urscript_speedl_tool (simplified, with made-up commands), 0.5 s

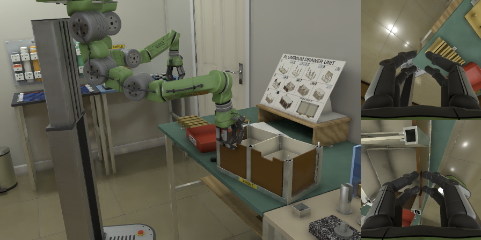R 166 480 1171, 20 97 14, -79 24 -56, 6, tips 18 -12 146, 18 10 146, -18 10 145, -18 -11 146. L -50 385 1965, 0 100 0, 87 0 -49, 18, tips 18 17 146, 18 -17 146, -18 -17 146, -18 17 147. Base. Camera 621, -2 30 95, 100 6 0

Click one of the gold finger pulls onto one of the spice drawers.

right: speedl(in_tool([-0.052, -0.064, -0.096, -0.08, 0.01, 0.58]), a=5)
right: rq_move(185)
right: set_thumb([0.000, -0.026, 0.002])
right: set_index([0.000, 0.028, 0.003])
right: set_middle([0.000, 0.028, 0.003])
right: set_ring([0.000, -0.028, 0.002])
left: speedl(in_tool([0.000, -0.001, 0.000, 0.00, 0.00, 0.00]), a=5)
left: rq_move(218)
left: set_thumb([0.000, 0.000, 0.000])
left: set_index([0.000, 0.000, 0.000])
left: set_middle([0.000, 0.000, 0.000])
left: set_ring([0.000, 0.000, 0.000])
set_base([0.000, 0.000, 0.000])
